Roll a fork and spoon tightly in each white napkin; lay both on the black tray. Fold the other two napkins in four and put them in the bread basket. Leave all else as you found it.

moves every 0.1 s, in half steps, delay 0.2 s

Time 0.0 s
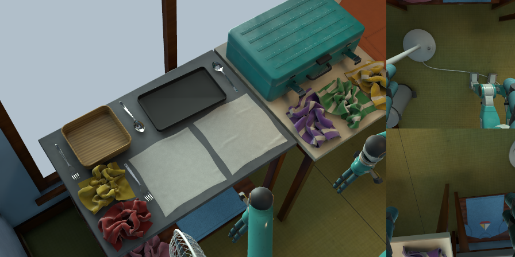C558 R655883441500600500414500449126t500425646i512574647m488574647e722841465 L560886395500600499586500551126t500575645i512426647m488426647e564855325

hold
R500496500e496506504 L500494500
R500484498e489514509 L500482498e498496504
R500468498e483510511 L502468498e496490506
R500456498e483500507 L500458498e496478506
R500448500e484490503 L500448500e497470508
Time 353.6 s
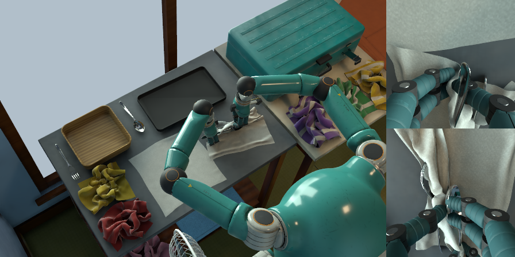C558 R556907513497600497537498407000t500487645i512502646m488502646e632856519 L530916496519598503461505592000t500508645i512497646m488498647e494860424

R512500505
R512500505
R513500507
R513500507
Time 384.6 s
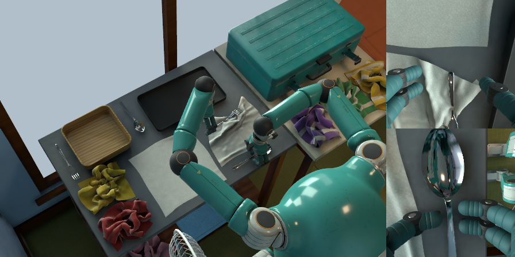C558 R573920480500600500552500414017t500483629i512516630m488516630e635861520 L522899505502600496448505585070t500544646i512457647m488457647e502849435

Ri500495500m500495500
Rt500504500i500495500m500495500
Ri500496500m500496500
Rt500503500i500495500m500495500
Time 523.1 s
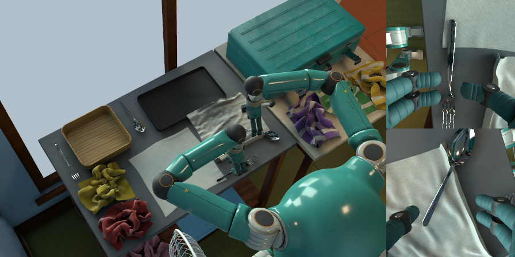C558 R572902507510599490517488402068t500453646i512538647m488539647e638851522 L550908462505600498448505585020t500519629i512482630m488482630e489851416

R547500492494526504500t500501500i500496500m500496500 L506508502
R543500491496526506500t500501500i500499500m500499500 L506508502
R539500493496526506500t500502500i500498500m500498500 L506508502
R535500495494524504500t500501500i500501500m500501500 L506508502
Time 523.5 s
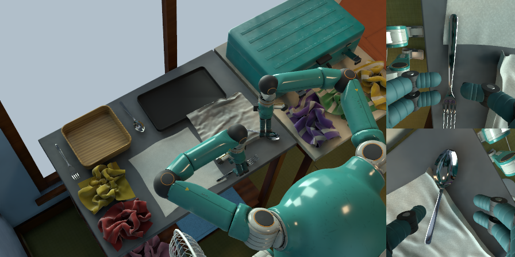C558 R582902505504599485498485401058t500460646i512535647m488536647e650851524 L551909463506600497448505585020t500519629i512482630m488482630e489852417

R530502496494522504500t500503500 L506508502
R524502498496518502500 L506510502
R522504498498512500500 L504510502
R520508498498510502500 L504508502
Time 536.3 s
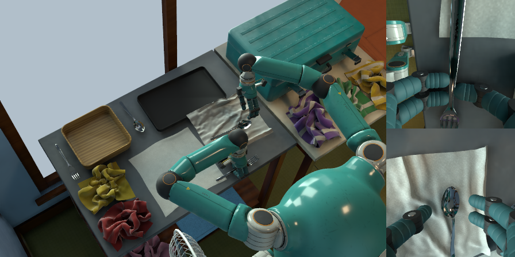C558 R567902524511595471542469415045t500468646i512530647m488530646e631853519 L554921464508600497448507585003t500512628i512491630m488492630e491860420

R522490498510496503500t500502500i500497500m500497500 L500492500
R522490496510496505500t500501500i500499500m500498500 L500488500
R522490496508496505500t500505499i500496499m500495499 L498484500
R522490498508496503500t500503500i500497500m500497500 L498484500
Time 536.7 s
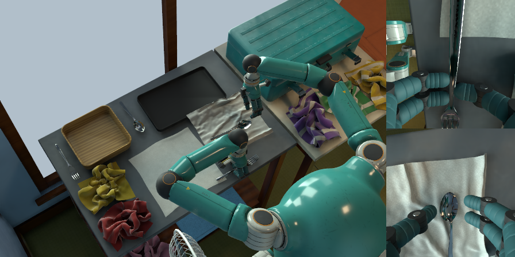C558 R571900524509597477545475414033t500474645i512524646m488525647e636852521 L555920464508600497448507585003t500512628i512491630m488492630e491859420

R524490498510496503500t500501500i500499500 L500482500
R524492496510496503500t500503499i500497499m500497499 L500480502
R522492496510496503500t500501500i500500501m500499500 L500476502
R522490496508496505500t500504499i500497499m500497499 L500472502
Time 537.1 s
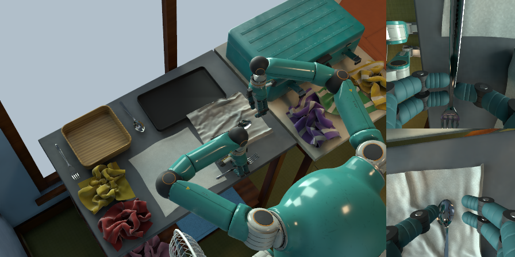C558 R576898523507599484548483414027t500477645i512521646m488522647e643851523 L554916464508600497448507585003t500512628i512491630m488492630e491858420

R522488498508496505500t500501501i500499501m500499501 L498470502
R522490498508496503500t500501500i500498500m500498500 L498470502
R512494497506498500500t500500501m500500501 L500480502
hold
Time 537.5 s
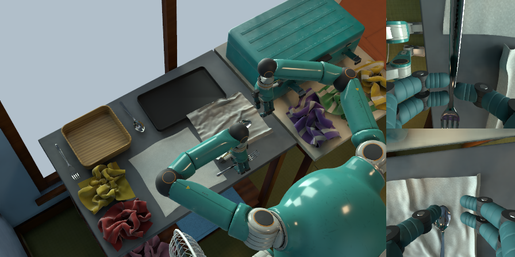C558 R580896523504599491551490415022t500480645i512519646m488519646e650849524 L554910464508600497448507585003t500512628i512491630m488492630e491855420

R500500500500500500500
hold
L500500502
R506502494e508494501 L495494510
R515502487502500500500 L490488519e502486504
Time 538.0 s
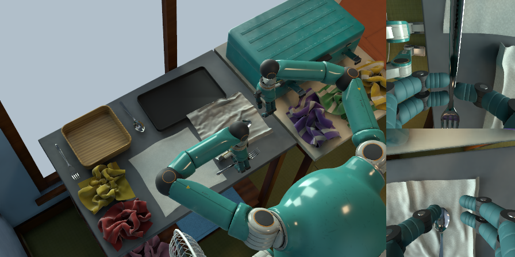C558 R581896522504600493552492415022t500480646i512519646m488520647e652849525 L554909465508600497448507585003t500512628i512491630m488492630e491853420

R517502483502500502500 L490484525
R517502483502500502500 L490486529
R515504485 L489490533502500500500
R515504487502500500500 L487494537
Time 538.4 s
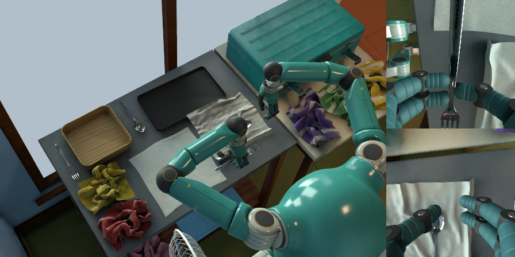C558 R584896520503600494552493415022t500480646i512519646m488520647e655848525 L552906469508600496448507585003t500512628i512491630m488492630e491851421

R513504487502500502500 L487496543502502500500
R513504487502500502500 L486498549500504500500
R511504489 L486500557500504502500
R509504489502500500500 L485502563500504502500
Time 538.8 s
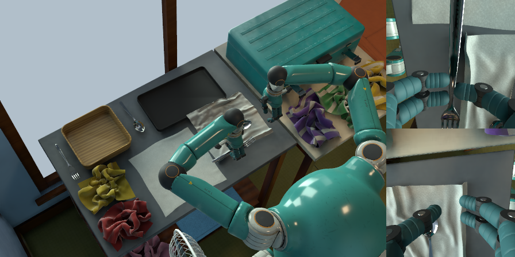C558 R587897517502600496552495415022t500480646i512519646m488520647e659848525 L549905478508600497449507586003t500512628i512491630m488492630e493851424

R507504490 L487502563500506500500
R507506492502500502500 L489500561502506500500
R504506494 L494500556502504500500
R504506494 L498502548502504500500
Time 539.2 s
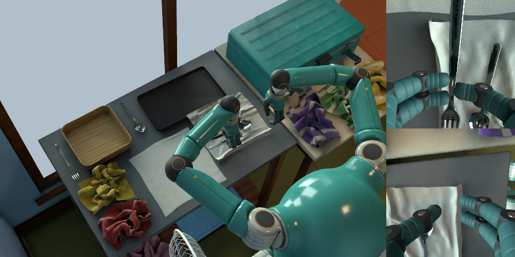C558 R589898515502600497552496415022t500480646i512519646m488520647e661848525 L546905491508600496453507588003t500512628i512491630m488492630e498852431

R502506494 L501504538
R502506494 L504506530500502500500
R500506494 L506510527500502500500
R500508494 L508514527502502500500
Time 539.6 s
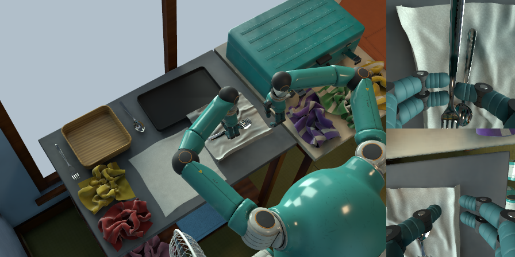C558 R590899513501600497552497415022t500480646i512519646m488520647e662849525 L546906501508600496455507589003t500512628i512491630m488492630e504852437

R500508494 L510518525502504500500
R500508494 L510522521
R498508496 L511524519
R496508496 L511524515500502502500
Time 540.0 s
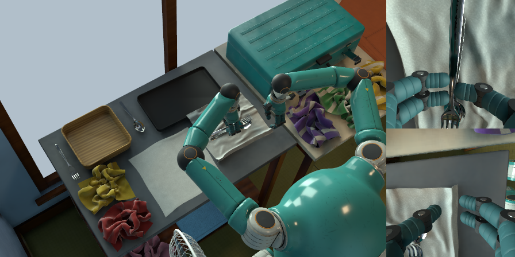C558 R590901512501600497552497415022t500480646i512519646m488520647e662850525 L548909506508600496457507590003t500512628i512491630m488492630e508854442

L509514509
L504504502
hold
hold
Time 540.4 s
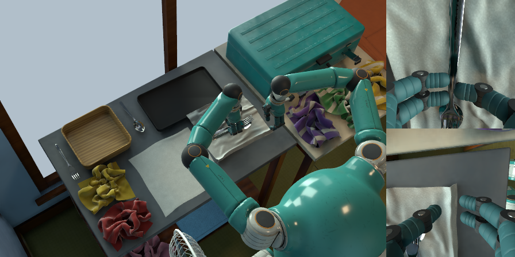C558 R590902511501600497552497415022t500480646i512519646m488520647e661850525 L550913509507600496458507590003t500512628i512491630m488492630e511856444

L500506500500500498500
L500512500
L500512500
L500510500
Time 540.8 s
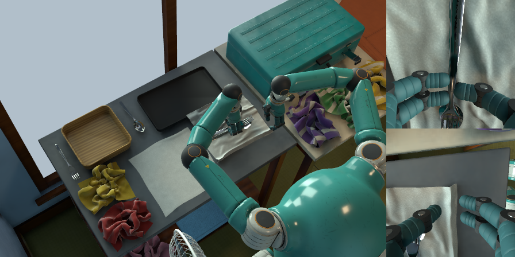C558 R590902511501600497552497415022t500480646i512519646m488520647e661850525 L550914508508600496458507590003t500512628i512491630m488492630e511856444

L500510500
L500510500
L500506500
L500504500
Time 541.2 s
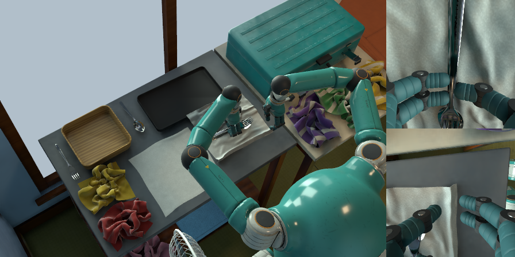C558 R590902511501600497552497415022t500480646i512519646m488520647e661850525 L550916509508600496458507590003t500512628i512491630m488492630e511857444

L500504500
L500506500
hold
L500504500
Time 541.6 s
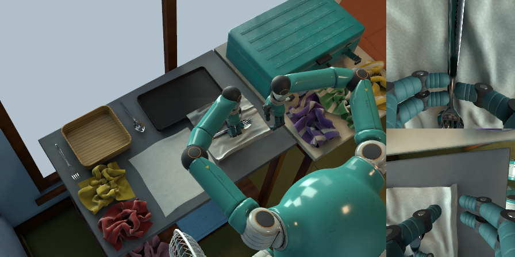C558 R590902511501600497552497415022t500480646i512519646m488520647e661850525 L550917509508600496458507590003t500512628i512491630m488492630e511858444

hold
hold
hold
Lt500496498m500503500
